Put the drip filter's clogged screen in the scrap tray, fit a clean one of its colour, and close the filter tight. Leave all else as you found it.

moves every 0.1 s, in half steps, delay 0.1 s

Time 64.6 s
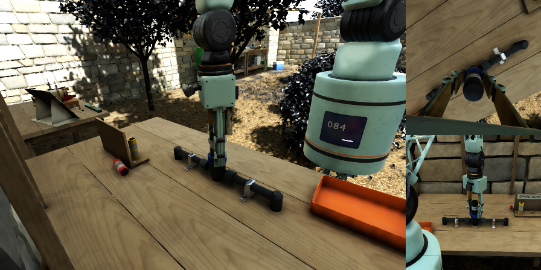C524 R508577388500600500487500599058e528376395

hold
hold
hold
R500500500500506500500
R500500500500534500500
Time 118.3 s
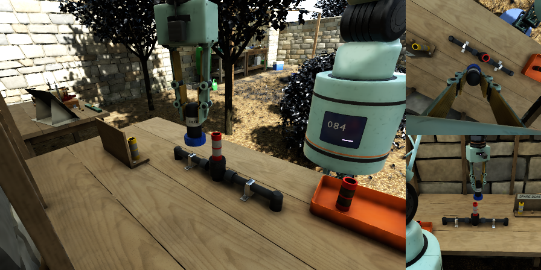C524 R495536381499600500595501467039e557351404

R558492536502476496500
R548506529502488496500
R535510520502496496500
R517508510
hold
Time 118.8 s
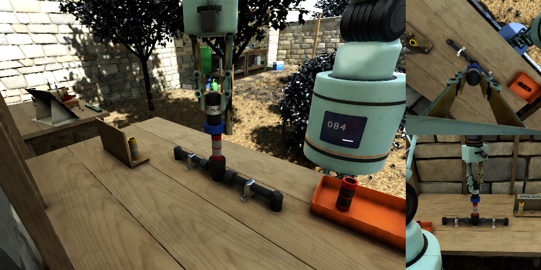C524 R507535388499600500598501482039e562347408

hold
hold
hold
hold
hold
hold
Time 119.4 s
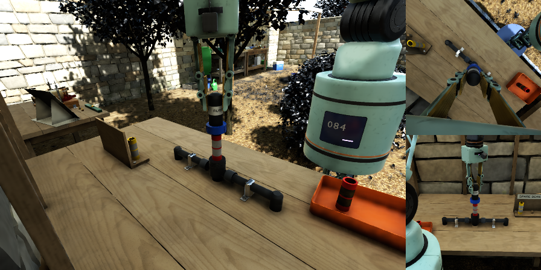C524 R508535388500600500598500482039e562348407

R500516500
R500534500
R500544500
R500544500
R500556500
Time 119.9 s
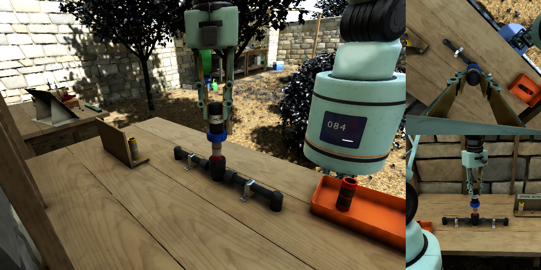C524 R508544388500600500598500482039e554353405

R500566500
R500562500
R500552500
R500542500
R500530500
